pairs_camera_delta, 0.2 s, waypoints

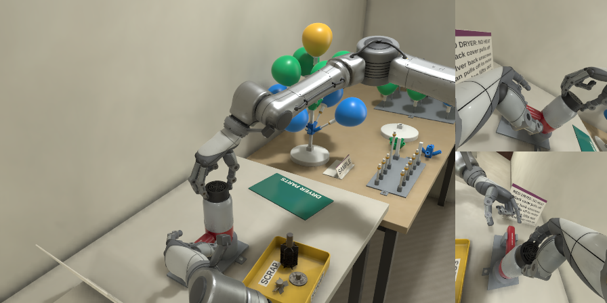R -26 91 986, 4 89 46, -92 21 -34, 49, tips 13 18 134, 26 83 135, 7 83 135, -11 46 60. L -65 192 896, 28 -12 95, 96 10 -27, 55, tips 11 -2 134, 16 -100 135, 6 -47 80, -11 -44 71. Base. Camera 735, -4 -89 -46

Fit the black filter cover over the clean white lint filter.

R: position x=+1 y=+10 z=+5 rotation rx=+0.1 ry=+0.1 rz=-0.2 grip=-15 thumb thumb_x=+2 thumb_y=+42 thumb_z=-14 index index_x=-3 index_y=-22 index_z=-5 middle middle_x=-1 middle_y=-23 middle_z=-8 ring ring_x=+0 ring_y=+0 ring_z=+0 | L: position x=+0 y=+0 z=+0 grip=+1 thumb thumb_x=+0 thumb_y=+0 thumb_z=+0 index index_x=+0 index_y=+0 index_z=+0 middle middle_x=+0 middle_y=+0 middle_z=-1 ring ring_x=+0 ring_y=+0 ring_z=-1 | base forward=+0 left=+0 turn_left=+0.0
